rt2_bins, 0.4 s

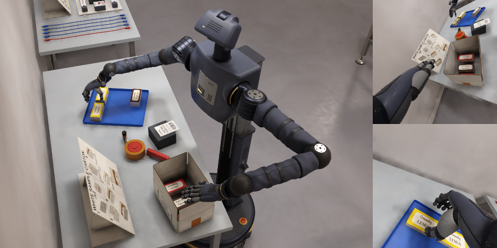R 403 -613 122, 6 8 -99, 77 -64 0, 59, tips 15 10 124, 21 84 125, 4 84 125, -13 84 121, -28 86 109. L 401 391 341, 0 0 -100, -50 87 0, 30, tips 55 -104 74, 27 -144 97, 4 -153 102, -17 -144 98, -40 -122 85. Base. Camera 1007 1023 1648, -43 -56 -71, -81 59 2

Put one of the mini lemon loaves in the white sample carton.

0 127 129 97 128 128 130 75 128 128 128 128 128 128 128 128 128 128 128 128 128 128 128 128 128 128 128 128 128 176 128 128 128 128 128 128 128 128 128 128 128 128 128 128 128 128 128 128
